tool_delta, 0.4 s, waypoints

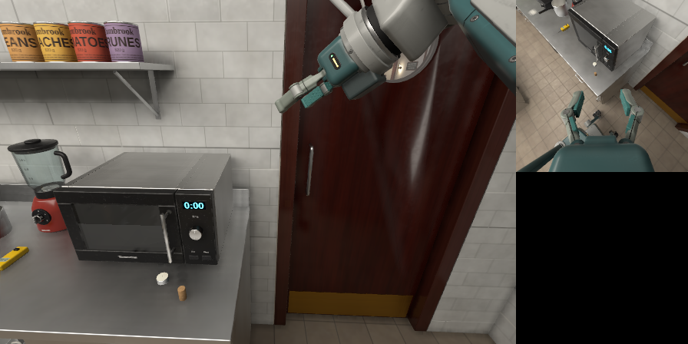R 53 39 343, -58 61 54, 68 0 74, 52. Base. Head 5 23. Camera 1520, 0 39 92, 100 0 0

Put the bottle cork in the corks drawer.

R462491659507499494500 B500500500
